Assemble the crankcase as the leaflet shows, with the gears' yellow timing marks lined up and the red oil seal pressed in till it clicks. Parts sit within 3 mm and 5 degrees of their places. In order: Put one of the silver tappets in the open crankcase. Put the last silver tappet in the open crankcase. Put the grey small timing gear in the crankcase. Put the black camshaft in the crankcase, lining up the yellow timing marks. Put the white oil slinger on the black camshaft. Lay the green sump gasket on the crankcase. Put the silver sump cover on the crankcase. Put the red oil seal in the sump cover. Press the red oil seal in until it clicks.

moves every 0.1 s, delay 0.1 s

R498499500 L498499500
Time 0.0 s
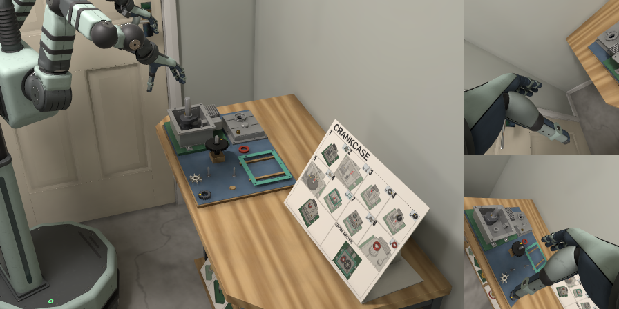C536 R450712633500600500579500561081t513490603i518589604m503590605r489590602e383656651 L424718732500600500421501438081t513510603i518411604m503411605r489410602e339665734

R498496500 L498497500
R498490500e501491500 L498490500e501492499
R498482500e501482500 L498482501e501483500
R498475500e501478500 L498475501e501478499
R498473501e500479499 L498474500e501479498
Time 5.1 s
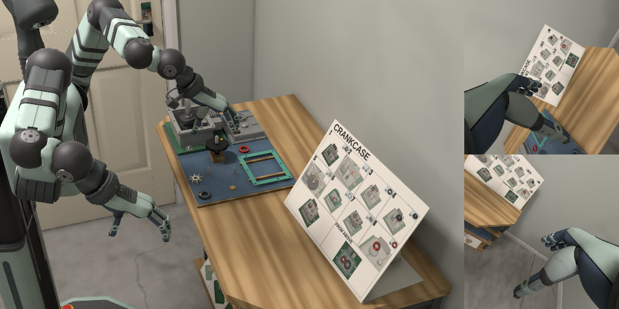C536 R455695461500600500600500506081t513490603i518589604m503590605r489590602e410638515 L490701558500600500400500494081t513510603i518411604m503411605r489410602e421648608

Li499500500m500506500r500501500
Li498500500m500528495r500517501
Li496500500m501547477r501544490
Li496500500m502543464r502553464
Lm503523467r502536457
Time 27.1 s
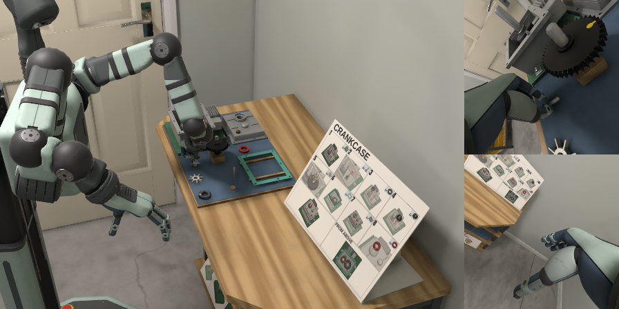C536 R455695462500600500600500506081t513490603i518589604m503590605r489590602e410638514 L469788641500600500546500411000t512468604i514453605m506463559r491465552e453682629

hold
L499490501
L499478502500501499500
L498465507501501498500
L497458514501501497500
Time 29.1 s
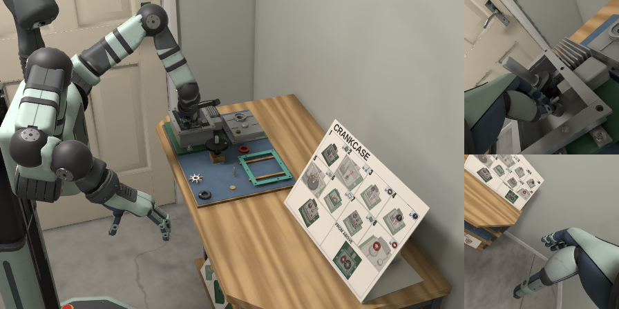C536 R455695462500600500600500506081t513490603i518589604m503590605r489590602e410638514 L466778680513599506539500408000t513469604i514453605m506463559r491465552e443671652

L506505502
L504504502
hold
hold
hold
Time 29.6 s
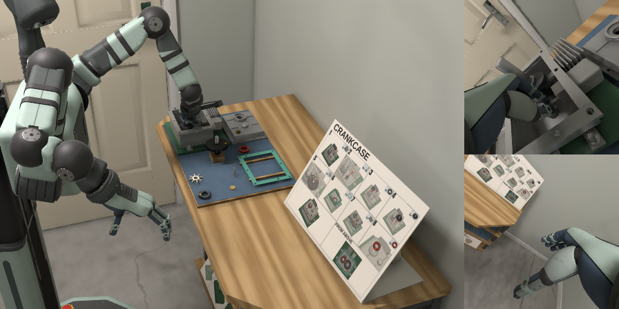C536 R456695462500600500600500506081t513490603i518589604m503590605r489590602e410638514 L468779680513599506539500408000t513469604i514453605m506463559r491465552e444673652

hold
hold
L500500501500499500500
L501500501
L502499501
L503499501
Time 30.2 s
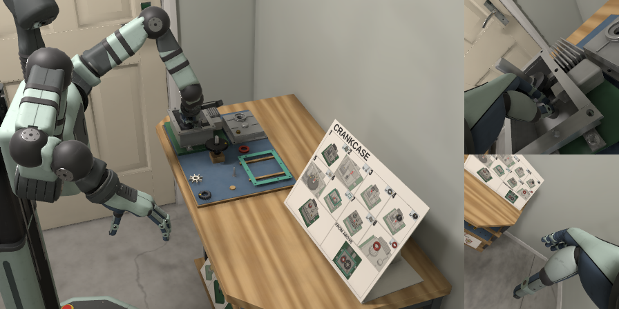C536 R455695462500600500600500506081t513490603i518589604m503590605r489590602e410638514 L469779680513599506540500408000t513469604i514453605m506463559r491465552e444673652

L504500502
L504500502
L505499502
L505499502
L505500502
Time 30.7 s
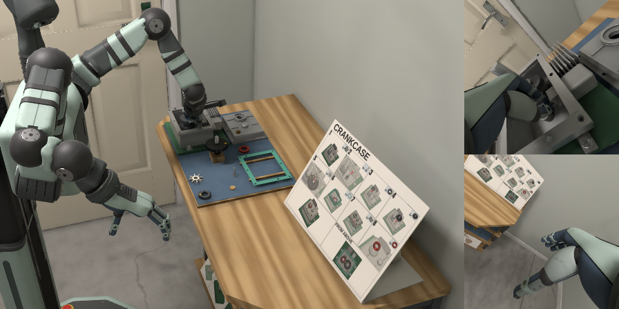C536 R455695462500600500600500506081t513490603i518589604m503590605r489590602e410638514 L471779681513599506540500408000t513469604i514453605m506463559r491465552e444674651

hold
L500499501
hold
hold
Li500503499
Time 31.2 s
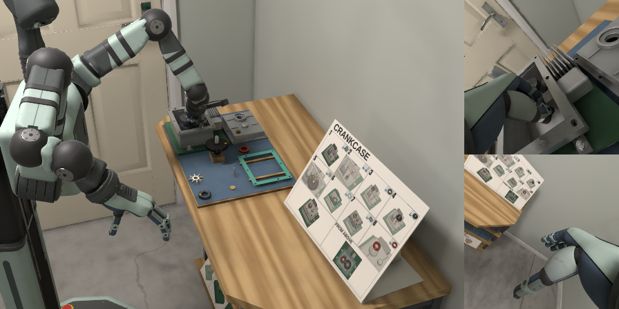C536 R455695462500600500600500506081t513490603i518589604m503590605r489590602e410638514 L473779682513599506540500408000t513469604i514453605m506463559r491465552e445674651

Lt500499500i500501500
Lt500501500i500499500
hold
Lt500501500i500499500
Lt500501500i500499500
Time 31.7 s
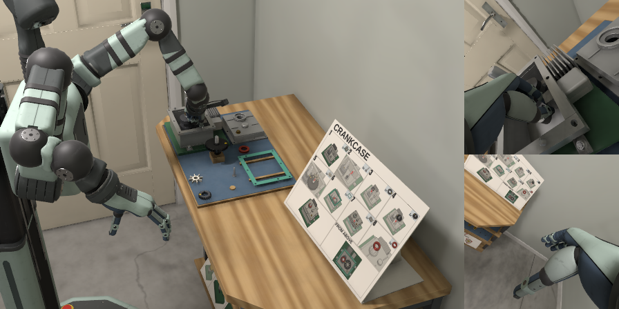C536 R455695462500600500600500506081t513490603i518589604m503590605r489590602e410638514 L473779682513599506540500408000t512470605i514452605m506463559r491465552e445674651

Lt501504500i500497500
Lt500505500i499496500
hold
Lt500502500i500498500
Li500498500m500500502r500500502
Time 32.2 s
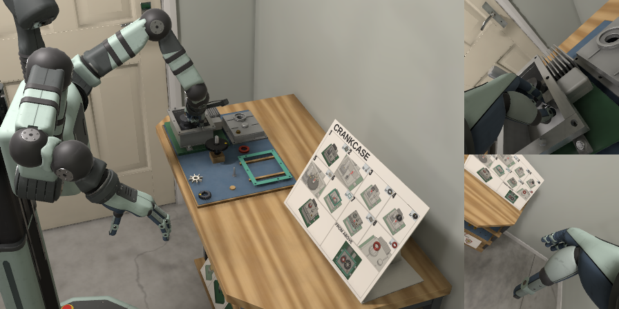C536 R455695462500600500600500506081t513490603i518589604m503590605r489590602e410638514 L473779682513599506540500408005t512474605i513449605m506463559r491465552e445674651

Lr500501502
Lr500501502
Lm500500502r500500502
Lr500500501
Lr500500501
hold
L499498500t500502500i499498500
L499489500
L499478500
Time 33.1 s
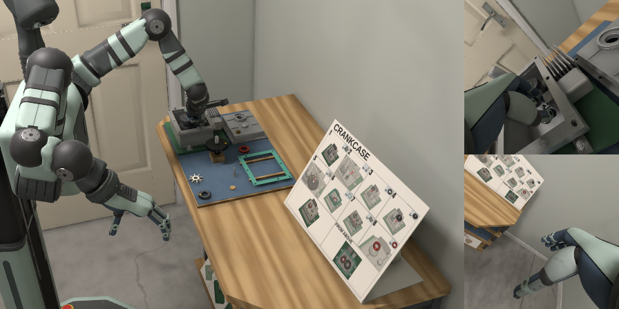C536 R455695462500600500600500506081t513490603i518589604m503590605r489590602e410638514 L473778682513599506540500408008t512475605i513446605m506463562r491466555e445674651

L499470500500502500500
L501468497501504500500
L508474482501512498500
L518483465501521496500
L525492453501529495500
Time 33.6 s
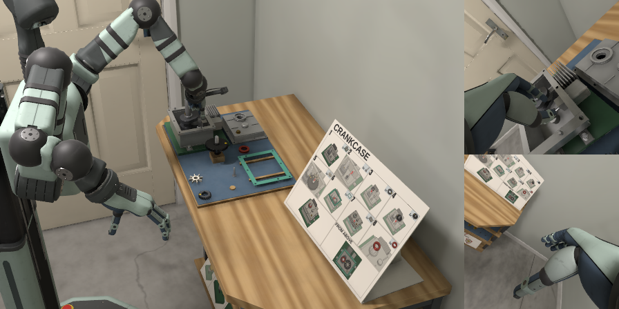C536 R455694462500600500600500506081t513490603i518589604m503590605r489590602e410638514 L475764677516599505527500404010t512477605i512445605m506463562r491466555e439664648

L528498447500535494500
L528500446499538493500e500496487
L527501448498538493500e500498495
L527504449497538493500
L527510451496538493500
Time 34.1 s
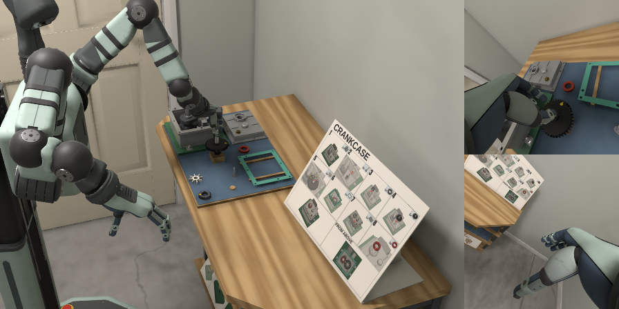C536 R455695462500600500600500506081t513490603i518589604m503590605r489590602e410638514 L491764648526596490463501407010t512477605i512445605m506463562r491466555e438660639

L522524461496533494500
L515535474496527496500
L508535488497519497500
L503526498497512498500
L499514502
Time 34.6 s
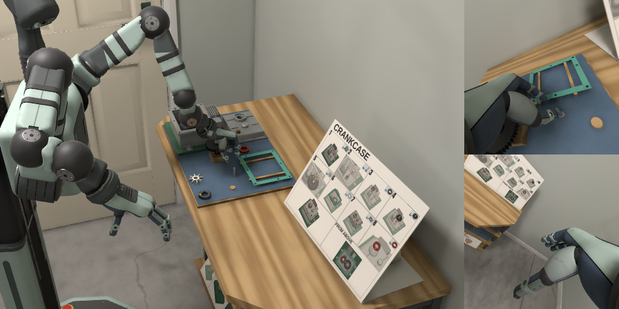C536 R456695462500600500600500506081t513490603i518589604m503590605r489590602e410638514 L501777632524593473423501436010t512477605i512445605m506463562r491466555e444670645

hold
hold
hold
L501505499
L502510497500500499500
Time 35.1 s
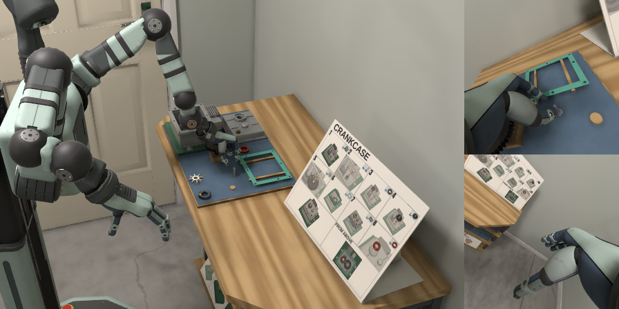C536 R455695462500600500600500506081t513490603i518589604m503590605r489590602e410638514 L500780632523593471421501438010t512477605i512445605m506463562r491466555e445673648

L502511496
L501509497
L500504499
L499501500
hold
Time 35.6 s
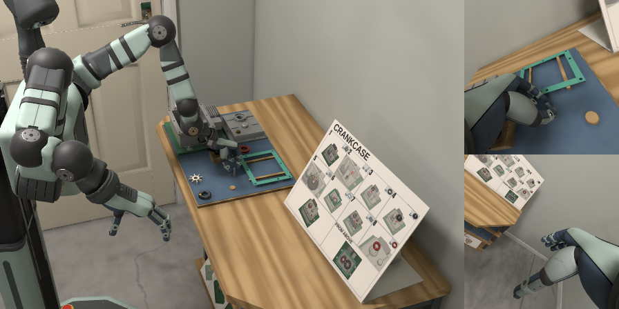C536 R455695462500600500600500506081t513490603i518589604m503590605r489590602e410638514 L502784631524593471421501438010t512477605i512445605m506463562r491466555e448677646

hold
Lt500498500i500502500
Lt500494500i500505500
hold
Lt500495500i501505500
Lt500495500i501505500
Lt500495500i501505500
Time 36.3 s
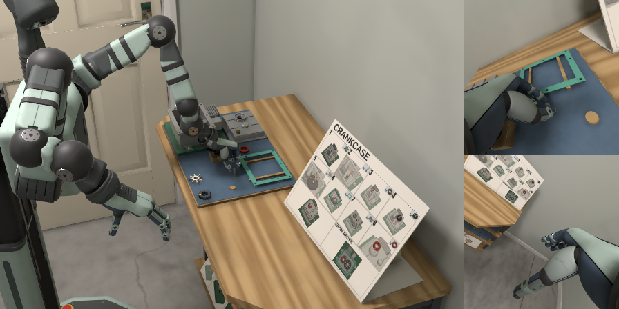C536 R455695462500600500600500506081t513490603i518589604m503590605r489590602e410638514 L502784631524593471421501438002t513471605i513450605m506463562r491466555e448677646

Lt500495500i500505500
Lt500498499i500503499
Lm500500499r500500499
hold
Lr500500498
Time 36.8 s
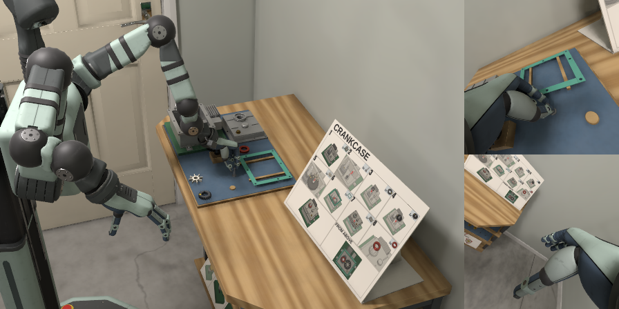C536 R455695462500600500600500506081t513490603i518589604m503590605r489590602e410638514 L502784631524593471421501438000t512469605i513453606m506463562r491466555e448677646

Lm500500499
hold
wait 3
L500499499504500502500
L501499498507500505500
L502498497508500506500
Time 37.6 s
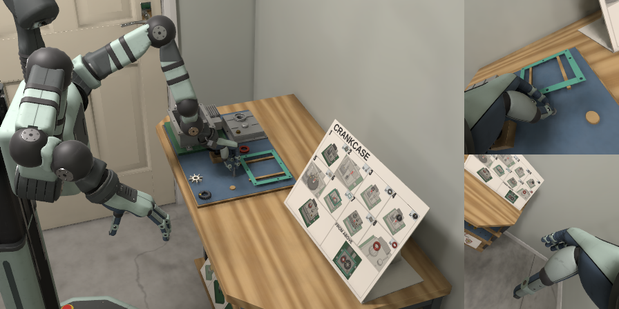C536 R455695462500600500600500506081t513490603i518589604m503590605r489590602e410638514 L502784631523594473421502438000t512469604i513453605m506463560r491466553e448677644

L502498497508500506500
L501499497508500506500
L501499498508500506500
L501499498508500506500
L502499497509500506500
